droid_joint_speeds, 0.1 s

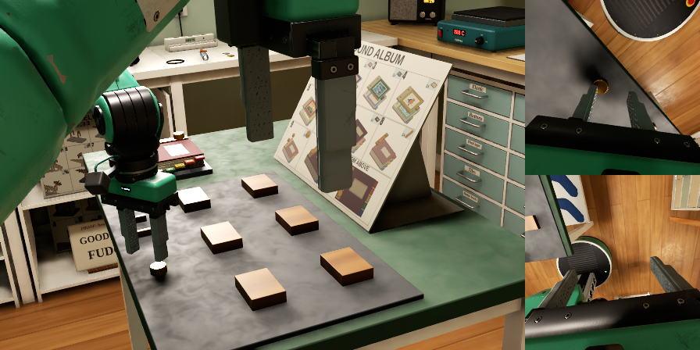R joints 170 50 -131 93 -45 115 -145, 411 -373 333, 0 0 -100, 0 -100 0, 110. L joints 138 30 -114 128 126 -70 118, 377 89 44, 0 0 -100, -59 81 0, 46. Torso joints 371. Camera 234 -752 474, 35 86 -36, 92 -40 -6

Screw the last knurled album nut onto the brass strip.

[0.00, 0.00, 0.00, 0.00, 0.00, 0.00, 0.00, 0.00, -0.05, -0.09, 0.00, -0.08, -0.02, 0.02, 0.00, 0.59, 0.000]
